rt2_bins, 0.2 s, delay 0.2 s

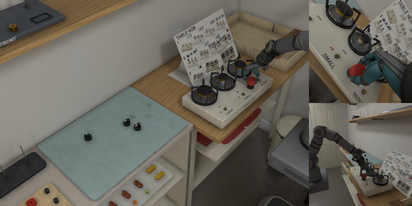R 473 -144 107, -19 -2 -98, 97 15 -19, 35, tips 13 15 104, 18 62 105, 3 63 105. Base. Camera -131 1132 1159, 53 -52 -66, -72 -70 -3

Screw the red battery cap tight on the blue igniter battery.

0 128 128 128 127 129 48 191 128 128 128 128 128 128 128 128 128 128 128 128
